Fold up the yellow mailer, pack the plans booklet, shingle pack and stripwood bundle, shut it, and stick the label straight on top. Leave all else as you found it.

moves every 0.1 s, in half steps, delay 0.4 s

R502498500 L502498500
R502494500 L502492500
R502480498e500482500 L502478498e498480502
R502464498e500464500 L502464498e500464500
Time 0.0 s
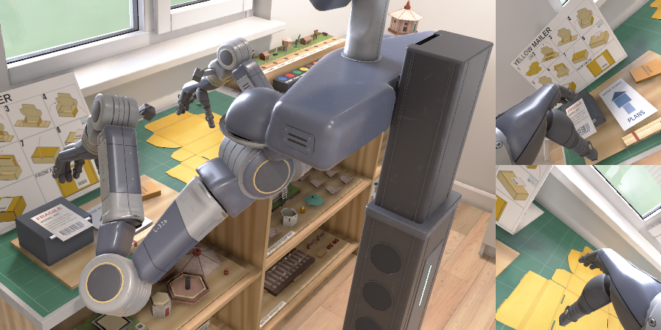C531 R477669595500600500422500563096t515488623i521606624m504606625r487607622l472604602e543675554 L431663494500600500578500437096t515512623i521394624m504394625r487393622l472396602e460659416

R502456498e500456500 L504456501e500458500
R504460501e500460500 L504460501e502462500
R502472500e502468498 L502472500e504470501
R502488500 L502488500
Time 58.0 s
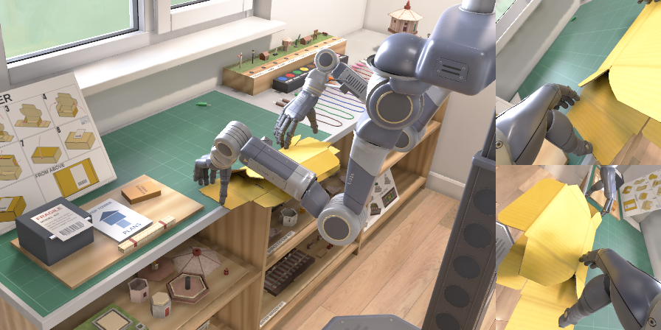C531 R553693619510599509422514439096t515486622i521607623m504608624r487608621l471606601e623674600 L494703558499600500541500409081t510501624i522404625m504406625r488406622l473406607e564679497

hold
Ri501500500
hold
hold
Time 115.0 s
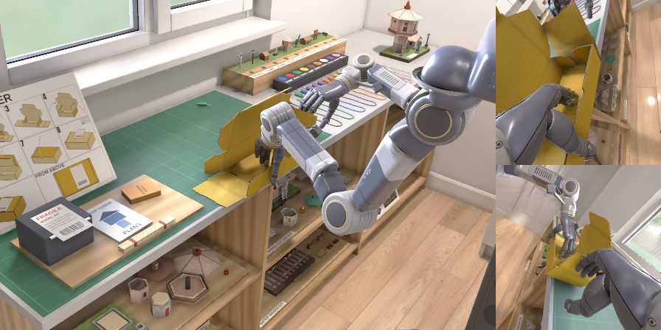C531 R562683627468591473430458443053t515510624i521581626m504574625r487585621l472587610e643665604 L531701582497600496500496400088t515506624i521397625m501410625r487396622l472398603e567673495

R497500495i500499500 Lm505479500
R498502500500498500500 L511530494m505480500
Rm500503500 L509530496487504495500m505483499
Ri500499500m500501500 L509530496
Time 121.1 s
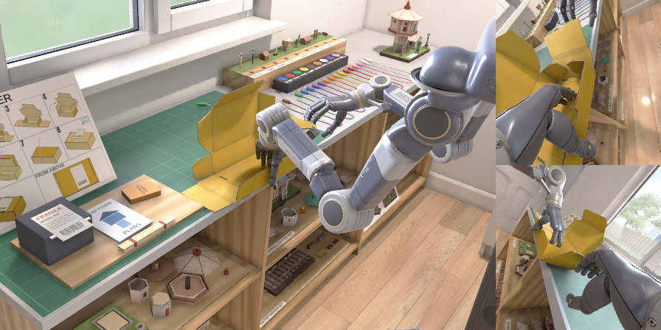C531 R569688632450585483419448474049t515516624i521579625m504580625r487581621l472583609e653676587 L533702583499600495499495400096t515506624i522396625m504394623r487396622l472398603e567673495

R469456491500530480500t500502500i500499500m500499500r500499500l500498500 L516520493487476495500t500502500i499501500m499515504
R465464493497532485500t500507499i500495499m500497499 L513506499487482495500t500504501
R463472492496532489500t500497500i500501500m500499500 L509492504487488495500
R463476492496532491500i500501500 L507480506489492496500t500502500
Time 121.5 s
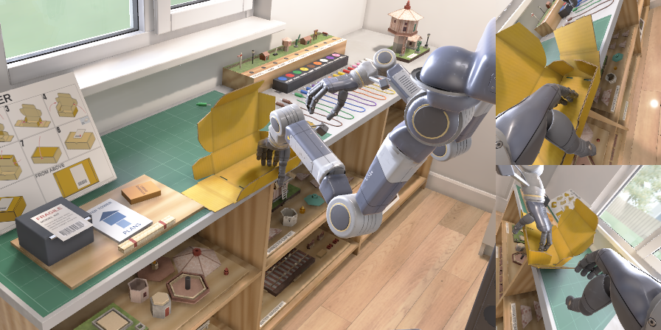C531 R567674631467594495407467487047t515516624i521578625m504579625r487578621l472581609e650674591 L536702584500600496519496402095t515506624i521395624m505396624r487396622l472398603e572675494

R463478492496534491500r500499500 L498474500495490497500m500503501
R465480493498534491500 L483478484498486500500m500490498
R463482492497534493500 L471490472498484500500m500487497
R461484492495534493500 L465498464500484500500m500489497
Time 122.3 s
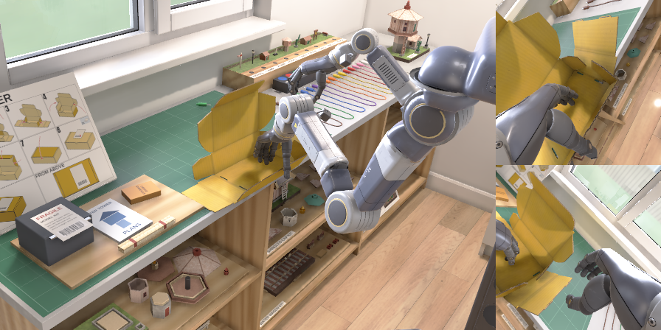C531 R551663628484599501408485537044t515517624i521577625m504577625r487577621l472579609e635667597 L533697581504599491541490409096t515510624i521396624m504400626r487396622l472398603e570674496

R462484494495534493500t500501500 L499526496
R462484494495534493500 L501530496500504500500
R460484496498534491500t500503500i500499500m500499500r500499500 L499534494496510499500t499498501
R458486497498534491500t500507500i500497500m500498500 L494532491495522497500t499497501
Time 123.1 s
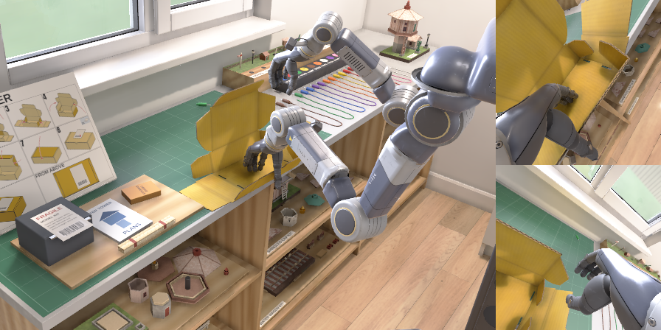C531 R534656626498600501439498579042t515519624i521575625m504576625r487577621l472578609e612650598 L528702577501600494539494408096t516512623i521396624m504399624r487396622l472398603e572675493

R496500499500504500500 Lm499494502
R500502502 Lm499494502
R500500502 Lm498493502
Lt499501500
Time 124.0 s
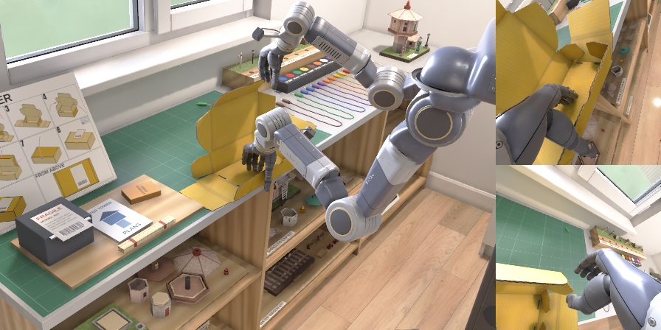C531 R527652625503600498459503591042t515518624i521575625m504575625r487576621l472578609e603641596 L525702575499600496519496402096t514510624i521396624m505398625r487396622l472398603e569674493

Lm497490500
R499504504t500502500i500498500m500498500r500498500l500498500
R500528508496498497500t500505500m500499500 Lt501500500m497490500
R501554515493496494500t500502500m500498500l500498500 Lm497489500
R501560513495498495500t500505500i500498500
R501554506497500495500t500499500i500500501
R502550500498500498500i500501500 Lm496489499
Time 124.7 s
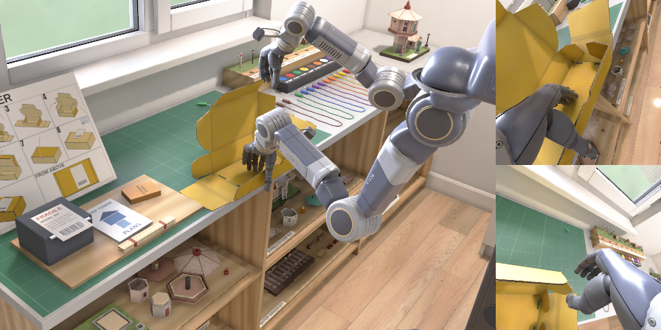C531 R527653626503600498458503591041t515519624i521574625m504574625r487575621l472577609e604642596 L525702575499600496519496402096t514510624i521396624m505398626r487396622l472398603e569674493

R500546498i500501500 Lm496488499
R500530500
hold
R500502502 Lt499499500
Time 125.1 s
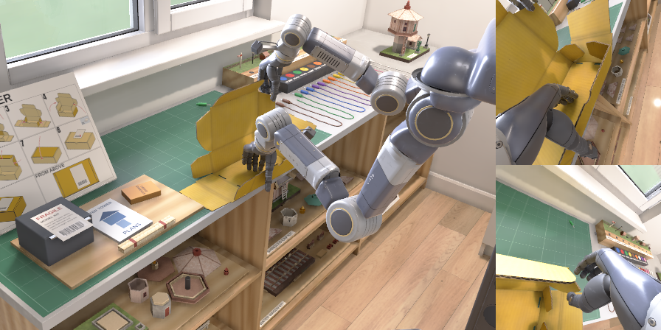C531 R528666627507600494458508590036t515522624i521573626m504573625r487574621l472576609e607646595 L525702575499600496519496402096t516510624i521396624m505398626r487396622l472398603e569674492

Rt500503500i500496500m500497500r500497500l500496500 Lm496488499
Rt500505500i500495500m500495500r500495500l500494500
Ri500495500r500495500 Lt499500499m496487499
Rt500504500i500495500m500495500r500495500l501495500
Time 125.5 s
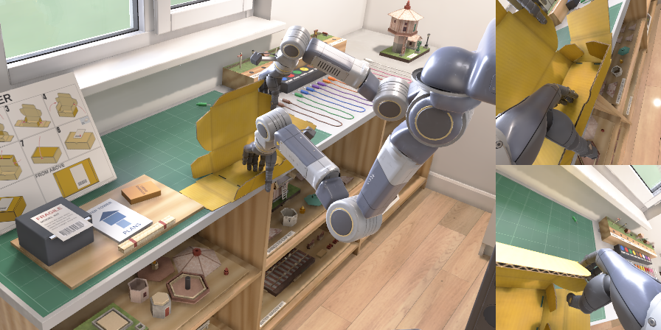C531 R528670627506600494457508590038t515520624i521574625m504573625r487574621l472576609e608648595 L525702575500600496518496402096t515510624i521396624m504397625r487396622l472398603e569674492

Rt500504500i500495500m500495500r500495500l501495500
Rt500504500i500495500m500495500r500495500l500495500 Lt500499500
Rt500504500i500495500m500495500r500495500l500495500 Lt501497501m497487499
Rt500504500i500495500m500495500r500495500l500495500 Lt501496501
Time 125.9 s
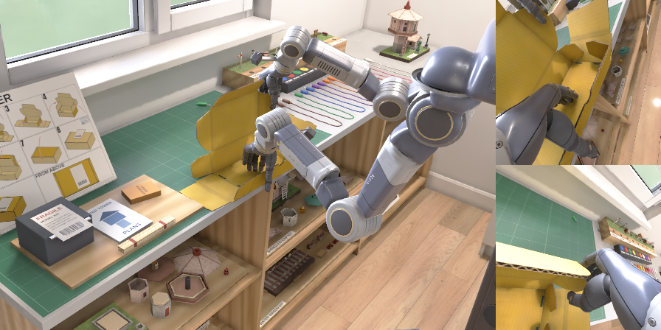C531 R528670627506600494457508590029t515525624i521569625m504568625r487569621l472571609e608648595 L525702575500600496518496402096t515509623i521396624m504397625r487396622l472398603e569674492

Rt500504500i500494500m500495500r500495500l500495500
Rt500504500i500494500m500495500r500495500l500495500 Lm497487499
Rt499504500i500494500m500495500r500495500l500495500
Rt499505500i500494500m500495500r500495500l500495500
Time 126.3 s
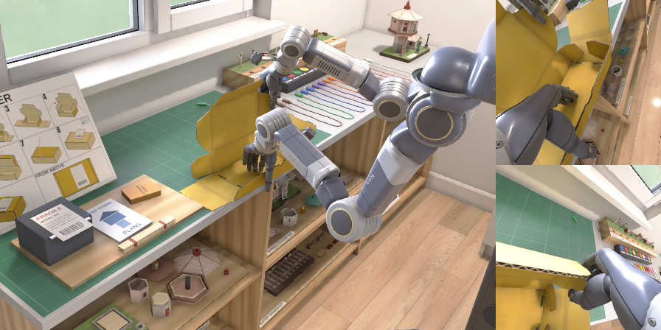C531 R528670627506600494457508590018t515529624i521562626m504562625r487563622l472565609e608648595 L525702575500600496518496402096t515508623i521396624m504397625r487396622l472398603e569674492

Rt500505500i500494500m500495500r500495500l500495500
Rt500505500m500495500r500495500l500495500 Lm497486500
Rt500501500i500497499m500499500r500494500l500495500
Rt501508497i499494497m500499499r500494500l500495500
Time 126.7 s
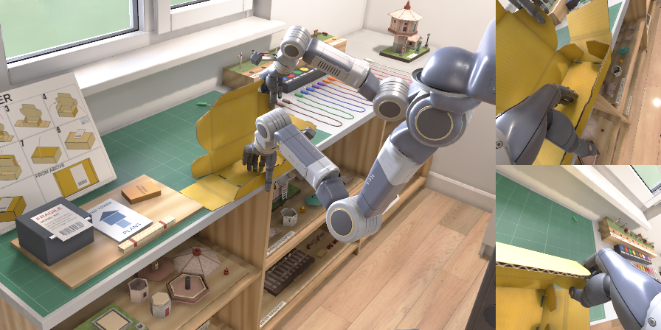C531 R528670627506600494457508590006t515535624i521555626m504555625r487556622l472557609e608648595 L525702575500600496518496402094t516506624i521396624m504396625r487396622l472398603e570674492

Rt502515494i499491496m500498498
Rt503522491i499490496m500496498
hold
Rt503521492i499489496m500497499r500499500
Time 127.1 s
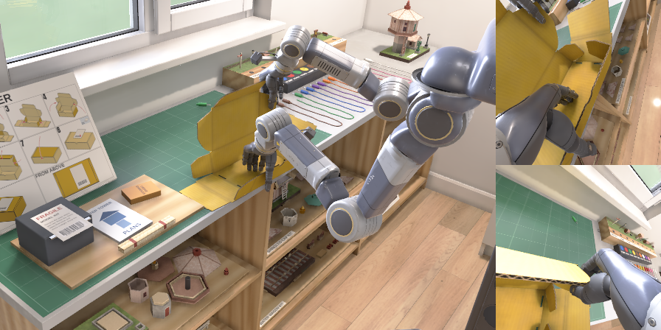C531 R528670627506600494458508590001t515536625i521552626m504552625r487551622l472552609e608648595 L525702575500600496518496402094t516506624i521396624m504397625r487396622l472398603e570674492

hold
Lm496485498
Lt499500500
hold
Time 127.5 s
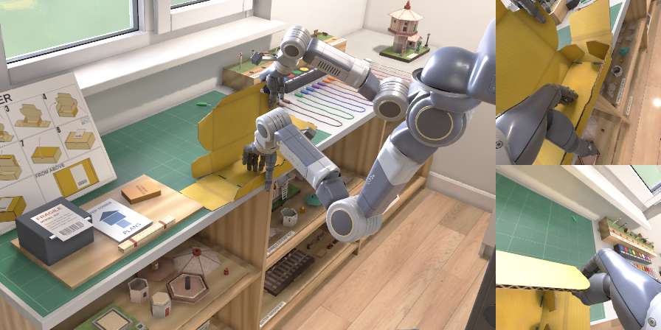C531 R528670627506600494458508590000t514538624i520551626m504550624r487547622l472549609e608648595 L525702575499600496518496402094t516505624i521396624m504397625r487396622l472398603e570674492

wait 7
Rt502520493i500488495m501496498
Lm497485498
hold
hold
Lt501500500
Lm497490500
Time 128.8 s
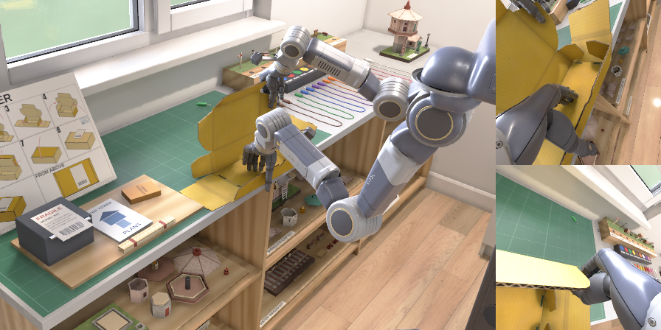C531 R528670627506600494458508590000t514539624i520552626m504551624r487547622l472549609e608648595 L525702575500600496519496402094t515506624i521396624m504396625r487396622l472398603e570674492

R500502502500496500500 Lm498494500
R499502504502484502500 Lm499498501
R501502506503474505500 Lt499500500i500501501m500502502
R503502507503472507500 Lm500505503
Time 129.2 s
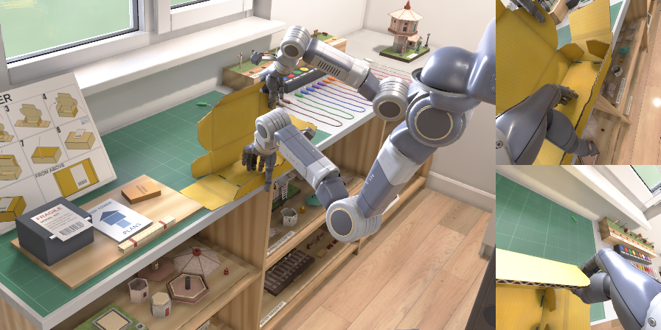C531 R528670627506600494458508590000t514539624i520552626m504551625r487547622l472549609e608648595 L525702575500600496519496402096t516506624i521396624m503387623r487396622l472398603e570674492

R503502507503470507500 Lm500507503
R501502506503466505500 Lm500509504
R499502504504464503500 Lm501511504
R499502504502462502500 Lm501513504
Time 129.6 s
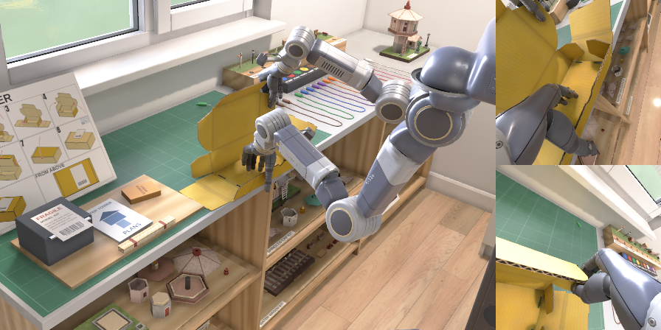C531 R528670628504600497443505582000t515539624i520553626m504551624r487547622l472549609e611651596 L525702575500600496519496402096t516506624i521396625m502385623r487396622l472398603e570674492

R499502504501462504500 Lm501515504
R499502504503462505500e521506517 Li501499500m501517504
R499500504504464503500 Lm501518504
R498500502502464502500t501518493i499485494 Lm502520504
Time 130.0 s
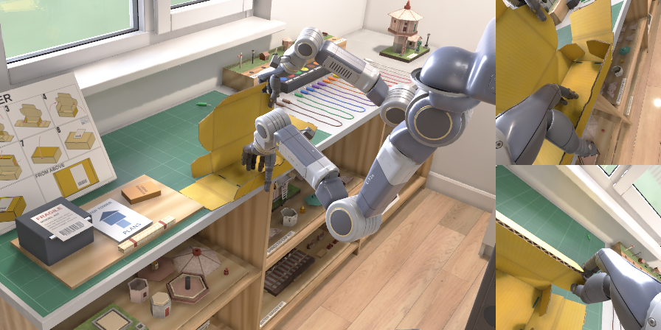C531 R528670629501600500420501561000t515539624i520553626m504550624r487547622l472549609e616654598 L525702576499600496519496402096t516506624i521397625m503386624r487396622l472398603e570674493

R498500502502464502500 Lm502521504
R496500499504466503500 Li500498499m502523504
R496500499505466503500 Lt499499500m502524503
R496500499504466501500 Lm502525503
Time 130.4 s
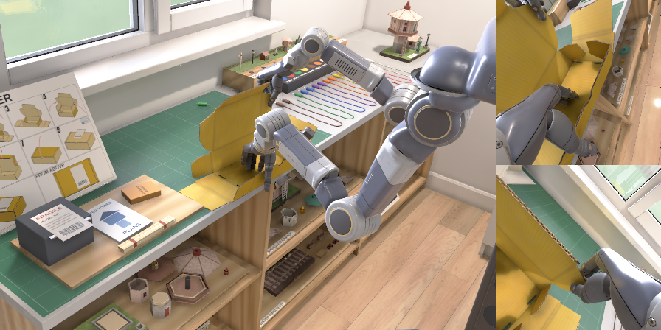C531 R527670630498600502408498539000t515539624i520554626m504550624r487547622l472549609e619654601 L525702576499600496519496402096t516506624i522398625m503387624r487396622l472398603e569674493

R495500497504466501500 Li499496499m502526503
R495500497504464501500 Li499495498m501526503
R493500496502464500500 Li499494498m501525503
R493500496502466498500 Li500496499
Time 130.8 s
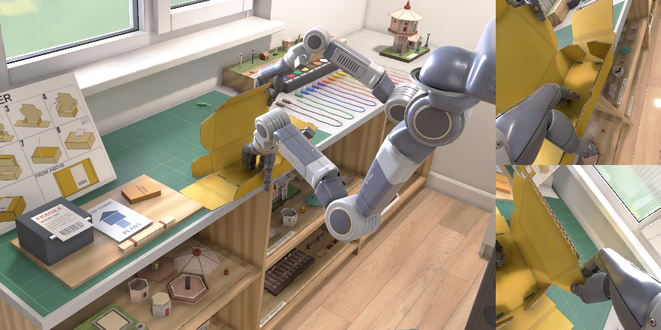C531 R526670630496600504401495514000t515539624i519554626m504550624r487547622l472549609e620653604 L524702576499600496519496402095t515505624i521400626m504390624r487396622l472398603e569674493

R491502496502466498500 Li501498499m501521502
R491502494502464498500 Li501501500
R491500494502464498500 Lm500517502
R491502494504464499500 Lm500514502
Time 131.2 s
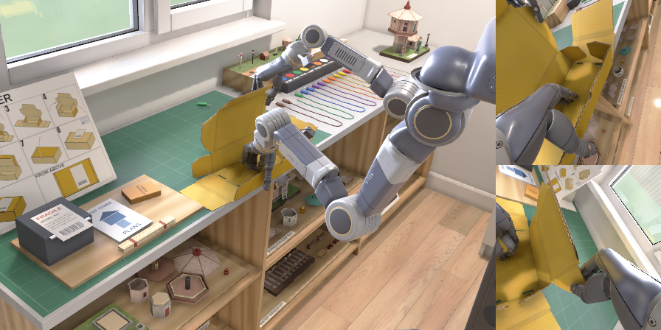C531 R525670630494600505401495487000t515539624i519554626m504550624r487547622l472549609e618650606 L525702577499600496519496402093t515505624i520395625m504399625r487396622l472398603e569674493

R493502494502474498500t500518493i501484494 Lt501500500m500512503
R499502496498500500500 Lm500510503
R504504499498522500500 Lm500509503
R507506504498530498500i497487495 Lm500508503
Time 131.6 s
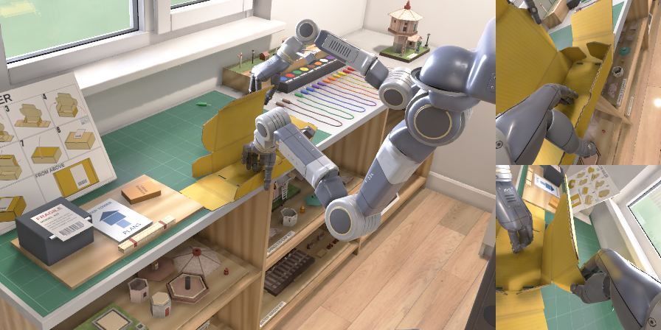C531 R523670629493600506409496458000t515539624i519553626m504550624r487547622l472549609e614643608 L525702577499600496519496402090t515505624i521396625m504403625r487396622l472398603e569674493

R507506504496532497500 Lm500507503
R507506504496534499500 Lm500506503
R507504504496534499500i498486494 Lm500505503
R506504501496532499500 Lt499500500m499503503
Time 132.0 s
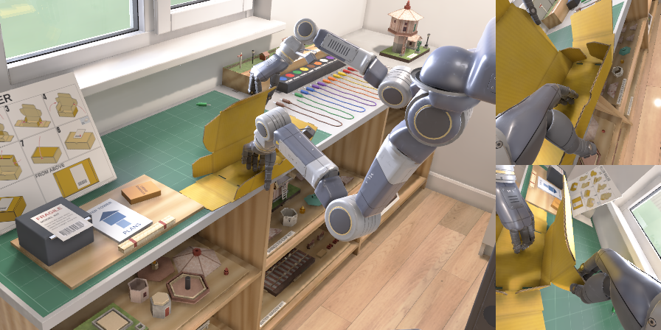C531 R523669629494600505405496469000t516539624i523553626m504550624r487547622l472549609e616645608 L525702576499600496519496402091t516505624i521396625m505402626r487396622l472398603e569674493

R506504501496532499500 Lm499502502
R506504501498532498500i500485494 Lm499501502
R506504501498532498500 Lm499500502
R506502501496532499500 Lm499499502
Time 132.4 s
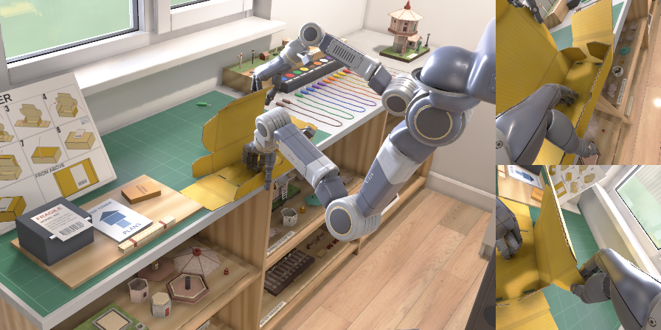C531 R525670629496600503400496494000t515539624i519553626m504550624r487547622l472549609e618650606 L525702576499600496519496402091t516505624i521396625m505402626r487396622l472398603e569674493

R506502501498528500500 Lm499499502
R504502503500516498500 Lm499498502
R500502502 Lm499497502
R500502502 Lm499496502
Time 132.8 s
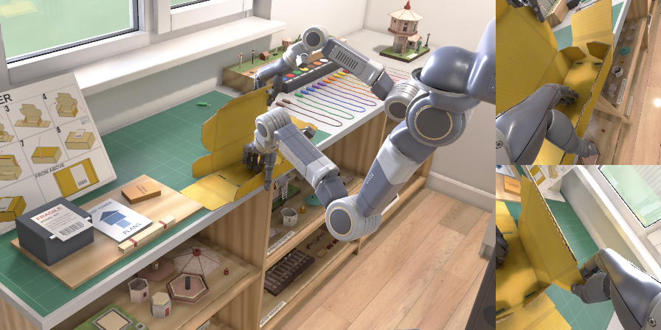C531 R526670629497600502402497518000t515539624i519553626m504550624r487547622l472549609e619653603 L525702576499600496519496402092t516505624i521396625m504401626r487396622l472398603e569674493

hold
Lm499495502
Rt499517493i501484494 Lm498494502
Lm498493501
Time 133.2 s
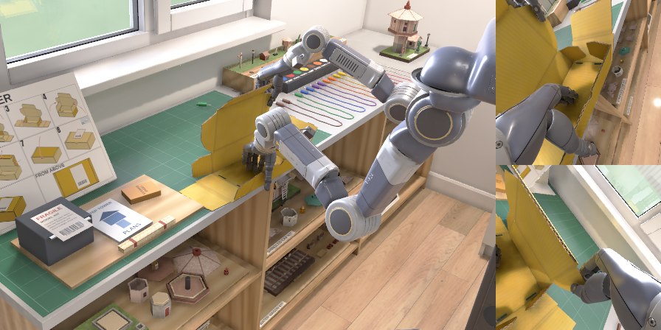C531 R527670629498600502403497525000t515539624i519553626m504550624r487547622l472549609e619653603 L525702576499600496519496402092t516505624i521396625m504400626r487396622l472398603e569674493

Rt499511496i500489496m500497498
Rt499503499i496497499m500499500 Lm498492501
Rt499500500i496502500m500501500r500501500l500501500 Lm498492501
Rt499498500i497504500m500503500r500503500l500503500 Lm498491501
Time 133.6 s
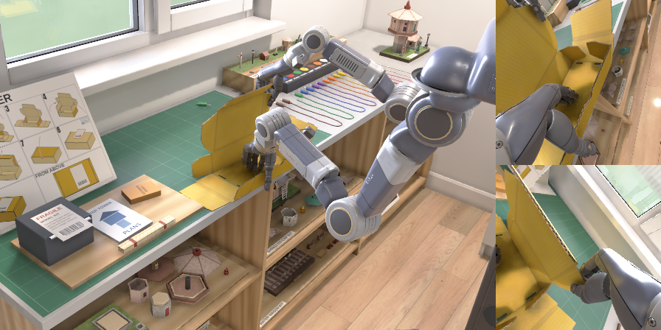C531 R527670629498600502403497525000t516538624i524552626m504550624r487547622l472549609e619653603 L525702576499600496519496402092t516505624i521396625m504400626r487396622l472398603e569674493

Rt499497500i499507501m500504500r500504500l500504500
Rt499496499i499507499m500507500r500508500l500507500 Lm498490501
Rt499487499i500518498m500514501r499522502l500517500
Rt500488500i501515498m500514501r500519501l500515500 Lm498489500
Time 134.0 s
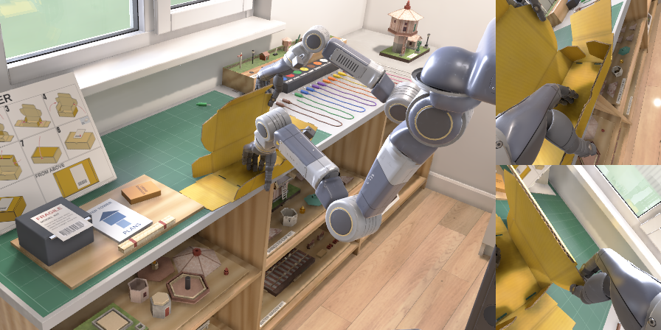C531 R527670629498600502403497525001t515537625i520554626m504551624r487548622l472550609e619653603 L525702576499600496519496402092t516505624i521396625m504399625r487396622l472398603e569674493

Rt500492500i501510499m500511501r501511499l500510500 Lm498488500
Ri501502500r501504498l501507500 Lm498487500
Ri501499500
Rr500502500 Lm497487500
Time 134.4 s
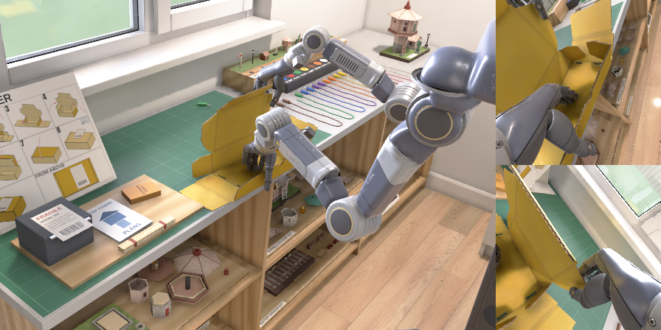C531 R527670629498600502403498525028t515525624i520570625m504566625r487568623l472567609e619654603 L525702575499600496519496402093t516505624i521396625m504399625r487396622l472398603e569674493

Rl500501500
Lm497486499
hold
Lm497485499
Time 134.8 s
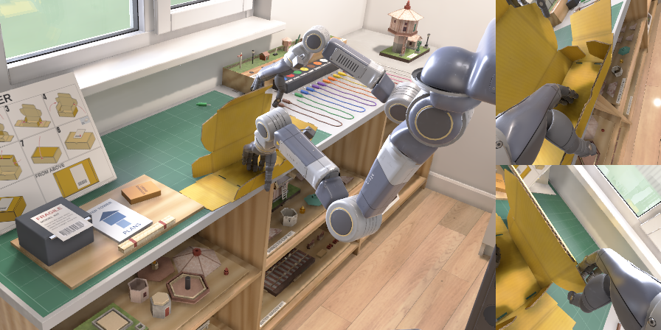C531 R527670629498600502403497525030t515524624i521569625m504569625r488570621l473572609e619653603 L525702575499600496519496402093t516505624i521396625m504398625r487396622l472398603e569674493

hold
Lm497485499
Lm497484499
R498504502
hold
Lm497483498
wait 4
Lm497483498
hold
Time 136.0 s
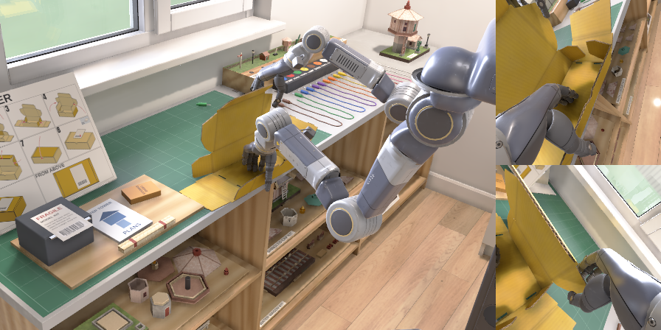C531 R527670629498600502403497525030t515524624i521569625m504569625r488570621l473572609e619654603 L525702575500600496519496402093t515505624i521396625m504397625r487396622l472398603e569674492

Lt501500500
hold
Lt500502500m498485498
Lt499504500
R500502502 Lt499504500m500500501
R502500500 Lm500503502
R507500495 Lt500501500i499502501m501506503
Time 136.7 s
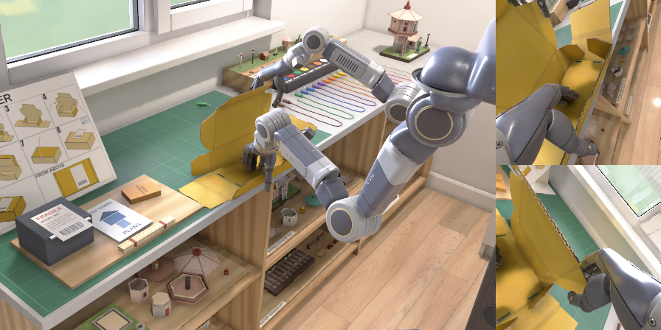C531 R527670629498600502403498525030t515524624i521569625m504569625r488570621l473572609e619654603 L525703575500600495519496402096t516506624i521396624m502383623r487396622l472398603e569674493

R510502492 Lm501509504
R512502490e512508502 Lt500499500m501512504
R512500492 Lm502515504
R512500513 Lt500498500m502517504
R513500535 Li500501500m502519504
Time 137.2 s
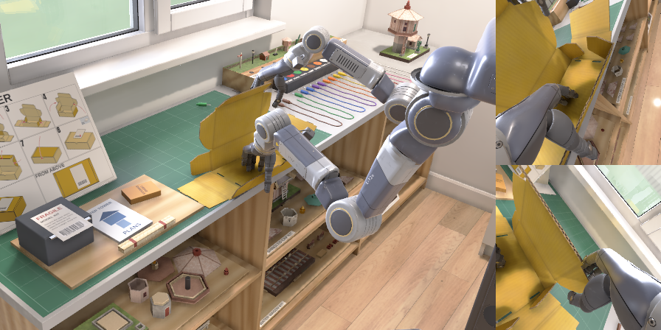C531 R528671629498600502403497525030t515524624i521569625m504569625r488570621l473572609e620655602 L525703575500600496519496402096t515512623i521396625m502382623r487396622l472398603e570674492

R528496553 Lm503521505
R549494559500500502500t500498500i500502500m500503500r500502500l500503500 L508520493t499499501m503523505
R571502541500494510500 L508502491t499499500i500499500m503525504
R588514520501486516500t500496500i500504500m500504500r500504500l500504500 L509482494487498495500t500498500m503526504
